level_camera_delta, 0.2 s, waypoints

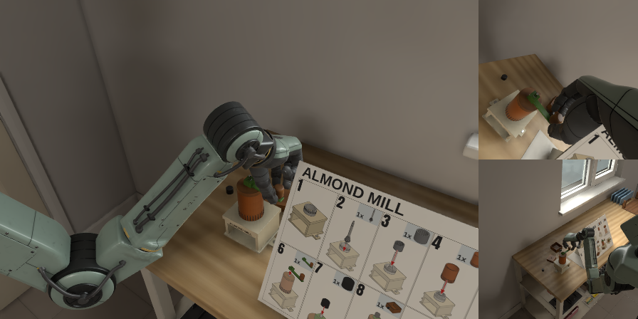R 45 546 592, 15 99 -1, 44 -6 89, 27, tips 20 33 149, 31 79 150, 8 80 150, -13 48 80. Camera 727, -4 62 78, 100 6 0

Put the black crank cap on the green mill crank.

R500484500500500500499t500500500i499501500m500500500r500500500
